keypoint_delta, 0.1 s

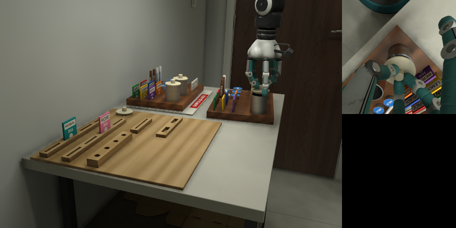R 299 254 1036, 0 100 0, -90 0 43, 11, tips 0 -13 146, 91 -29 145, 8 11 146, -8 11 146, -89 -29 145. Base. Camera 1174, 0 33 95, 100 -1 0

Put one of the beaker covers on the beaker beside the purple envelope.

R500502500491499505510499496t500509495i500500500m495494496r504494496l500500500 B500500500
